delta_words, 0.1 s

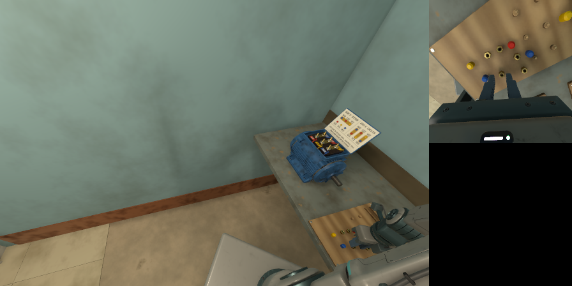R 533 712 154, 0 100 0, 98 0 -20, 23. Base. Camera 748, 0 73 69, 100 0 0

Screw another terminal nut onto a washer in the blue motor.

R right 2 down 11 tipaway 0 B500500500
